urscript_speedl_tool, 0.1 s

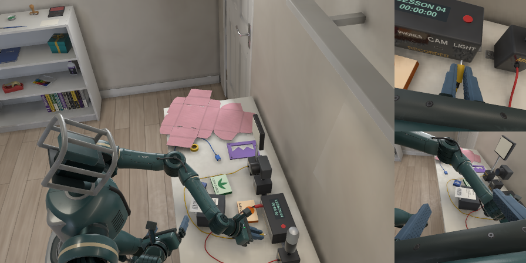R -158 1041 676, 19 39 90, 92 -40 -2, 110. L 162 1298 779, 76 63 13, 15 3 -99, 13. Base. Camera 1342, -4 68 73, 100 7 0

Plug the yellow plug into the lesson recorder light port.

speedl(in_tool([0.000, 0.000, 0.000, 0.00, 0.00, 0.00]), a=5) # right
rq_move(0) # right
speedl(in_tool([-0.065, -0.002, 0.028, 0.00, 0.00, 0.00]), a=5) # left
rq_move(255) # left
set_base([0.000, 0.000, 0.00])
